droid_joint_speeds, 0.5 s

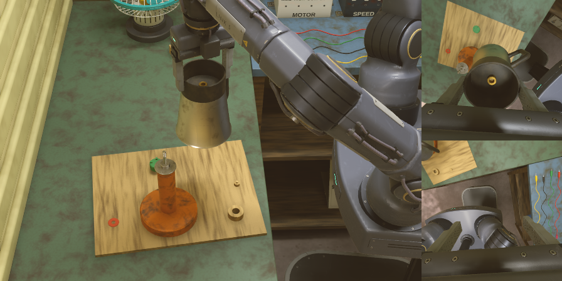R joints -44 -10 -4 94 -17 109 36, 256 -181 454, 0 0 -100, 0 -100 0, 110. L joints 3 39 56 73 -44 98 -11, 474 66 343, 0 0 -100, -87 -50 1, 88. Torso joints 577. Base. Camera 365 1012 1108, 7 -71 -70, -99 -10 0

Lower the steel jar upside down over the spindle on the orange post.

[0.00, 0.00, 0.00, 0.00, 0.00, 0.00, 0.00, 0.00, 0.14, 0.10, -0.12, -0.40, -0.12, 0.11, -0.49, 0.25, 0.000, 0.000, 0.000, 0.000]
